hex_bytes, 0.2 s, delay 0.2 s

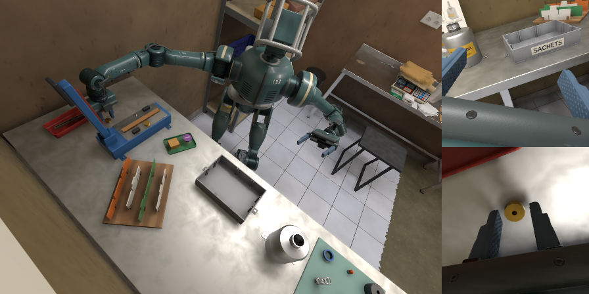R -365 756 620, 0 100 0, 63 0 78, 35. L 527 639 497, -81 6 -59, -51 42 75, 110. Base. Camera 1585, 16 81 57, 98 -19 0

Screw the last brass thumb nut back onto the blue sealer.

7FF7FF807800800800AFA800800800800800800000800800800
